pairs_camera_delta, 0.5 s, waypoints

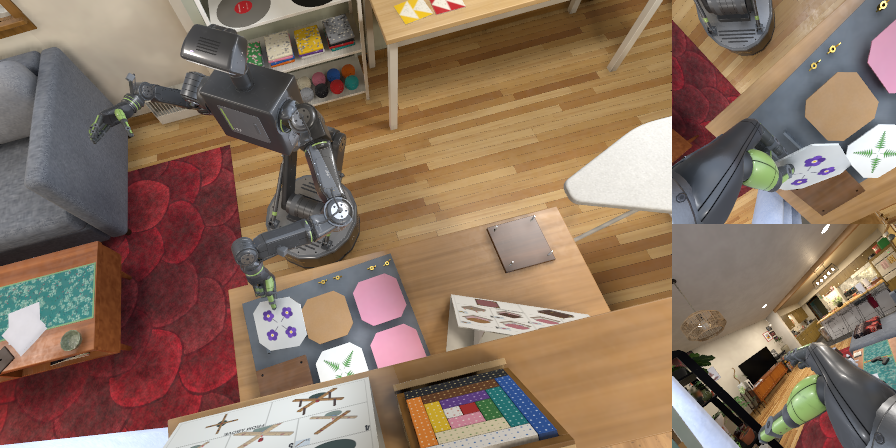R -762 -302 1366, 23 91 -35, -95 14 -27, 96, tips 15 -12 123, 21 106 124, 4 106 125, -13 107 122, -28 104 102. L -193 253 1257, 25 96 8, -2 9 -100, 0, tips 15 -38 124, 17 -51 125, 6 -45 63, -10 -42 56, -22 -42 51. Base. Camera 2226, -14 -40 -91

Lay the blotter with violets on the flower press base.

R: position x=+2 y=+0 z=-1 rotation rx=+0.0 ry=+0.0 rz=+0.1 | L: position x=+182 y=-69 z=-31 rotation rx=+3.3 ry=+8.1 rz=+17.5 thumb thumb_x=+2 thumb_y=-14 thumb_z=-5 index index_x=+2 index_y=+11 index_z=-5 middle middle_x=+0 middle_y=+0 middle_z=+0 ring ring_x=+0 ring_y=+0 ring_z=+0 little little_x=+1 little_y=+1 little_z=+1 | base forward=+0 left=+0 turn_left=+0.0
